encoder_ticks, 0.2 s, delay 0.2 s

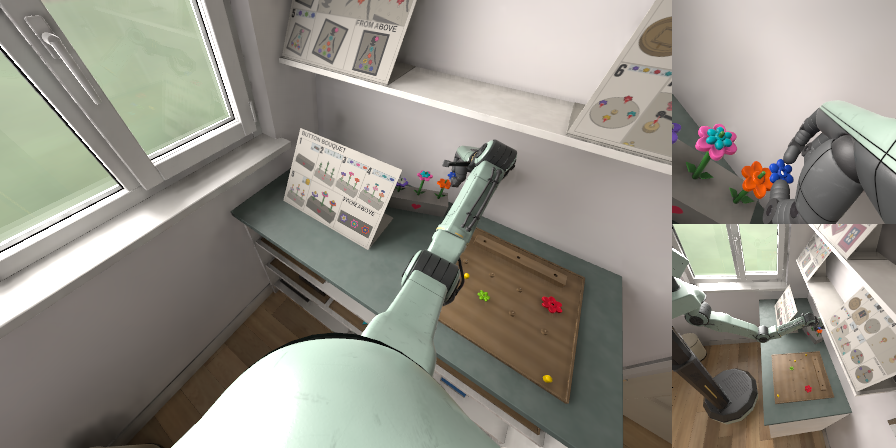R joints 36 52 66 17 -70 -19, 787 -417 1005, 22 -5 -97, 94 -26 23, 14, tips 23 33 129, 23 78 131, 8 54 75, -13 51 67. Torso joints 583. Base. Camera 107 0 1559, 64 0 -77, 0 -100 0
2460,2639,2794,2244,1248,1832,14,23,33,129,23,78,131,8,54,75,-13,51,67,583,0,0,2048

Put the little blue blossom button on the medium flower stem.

2444,2664,2754,2235,1280,1839,0,22,38,126,24,72,128,8,53,76,-13,51,68,583,0,0,2048
